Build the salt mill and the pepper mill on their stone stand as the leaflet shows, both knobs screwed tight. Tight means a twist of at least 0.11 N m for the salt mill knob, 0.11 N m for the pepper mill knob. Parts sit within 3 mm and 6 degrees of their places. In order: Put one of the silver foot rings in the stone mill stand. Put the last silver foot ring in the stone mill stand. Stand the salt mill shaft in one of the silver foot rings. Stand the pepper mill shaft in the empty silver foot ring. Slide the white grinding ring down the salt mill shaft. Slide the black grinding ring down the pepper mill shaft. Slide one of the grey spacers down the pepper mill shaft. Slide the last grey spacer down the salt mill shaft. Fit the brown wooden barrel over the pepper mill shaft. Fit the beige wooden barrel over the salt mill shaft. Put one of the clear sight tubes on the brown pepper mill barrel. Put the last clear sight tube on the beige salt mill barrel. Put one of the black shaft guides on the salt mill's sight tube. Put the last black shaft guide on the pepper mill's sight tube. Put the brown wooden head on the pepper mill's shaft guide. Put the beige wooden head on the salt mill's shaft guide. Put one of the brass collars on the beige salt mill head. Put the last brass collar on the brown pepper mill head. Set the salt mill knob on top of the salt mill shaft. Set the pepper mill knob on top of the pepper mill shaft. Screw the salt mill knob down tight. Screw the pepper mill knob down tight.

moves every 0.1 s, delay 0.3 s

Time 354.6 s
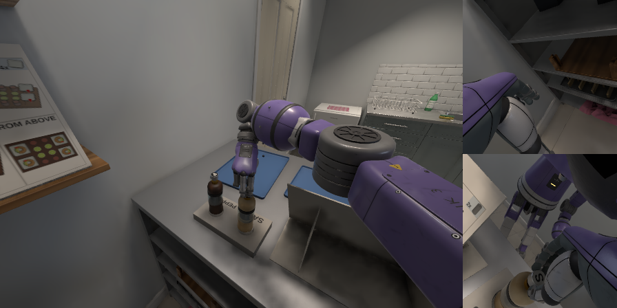C528 R514582345500600500475500403020t515528625i524563626m506563626r490540566e549534307 L446694286501600500539500408096t515512623i521394624m504394625r487393622e451612196 E494529

R501500500500544500500t502514496i499493498m499492497r500500497
R502500500500552500500t502514496i499492498m499491497r500500497e564498488
R501500500500555501500
R500500499500556501500r500500497e559492477
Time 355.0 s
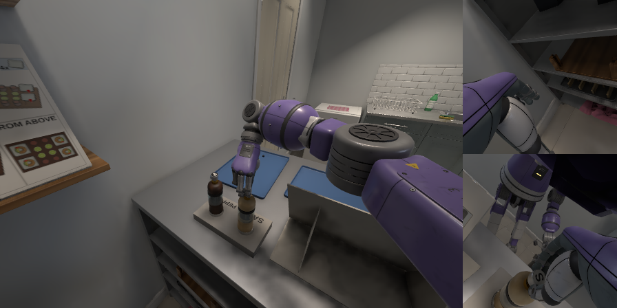C528 R514583345500600500452500412019t515530624i524564625m507564625r490540563e558534306 L446694286501600500539500408096t515512623i521394624m504394625r487393622e451612196 E494529

R500500499501555501500i499493498m500493497
R501500499501551501500
R500500500500549501500r500501498e527477480
R500500500500543502500e514470485
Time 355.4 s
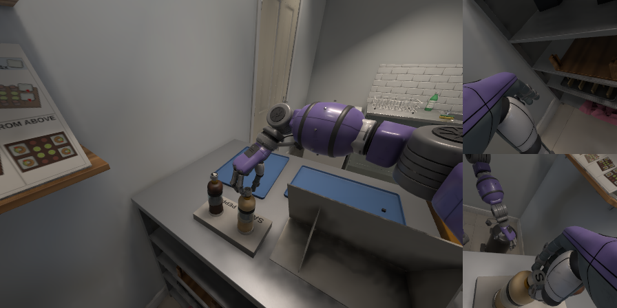C528 R515582345501600500404501472018t515530624i524563625m506562625r490540560e583531300 L446694286501600500539500408096t515512623i521394624m504394625r487393622e451612196 E494529

R500500499501538501500
R500500499501536500500r500501499
R499500499500536500500e495483498
R499500500500536501500e495495502
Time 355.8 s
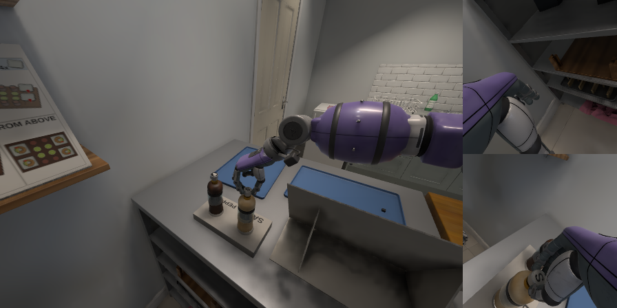C528 R515583345500600500412500547018t515530624i524563625m506563625r490541557e595519291 L446694286501600500539500408096t515512623i521394624m504394625r487393622e451612196 E494529

R500500500500541500500
R500500500500547500500
R499500501500553500500
R499500501500556500500e455490518
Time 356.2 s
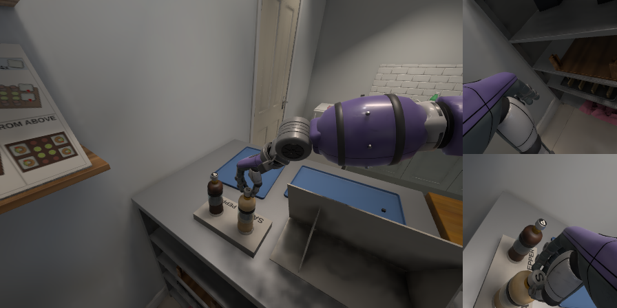C528 R515582345500600500448500586018t515530624i524563625m506563625r490542556e591514291 L446694286501600500539500408096t515512623i521394624m504394625r487393622e451612196 E494529

R499500501500560499500
R499500500500561499500e444497517
R499500499500560499500e446501513
R500500500500559499500e449505510
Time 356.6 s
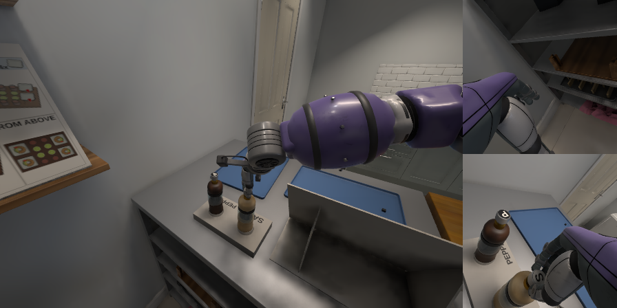C528 R515582345499600500525500597018t515530624i524563625m506563625r490542556e574511298 L446694286500600500539500408096t515512623i521394624m504394625r487393622e451612196 E494529

R499500500499560499500
R499500499499557500500e460516507
R499500499499545500500
R500500500500526500500
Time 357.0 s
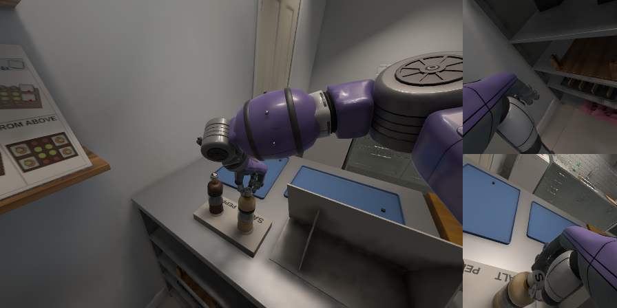C528 R515583346500600501590500543018t514530624i524563625m506563625r490542556e554514303 L446694286501600500539500408096t515512623i521394624m504394625r487393622e451612197 E494529

R500500499500513500500
hold
Rt503515496r500501499
hold
